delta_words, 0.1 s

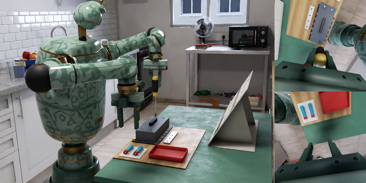R -43 391 1094, 0 100 1, 92 0 -38, 50. L 77 340 1517, -3 100 -7, -96 -1 27, 29. Base. Camera 568, -1 24 97, 100 3 0

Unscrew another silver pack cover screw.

R right 0 L away 1 tipaway 1 ccw 29 tipleft 1 close 10 B500500500
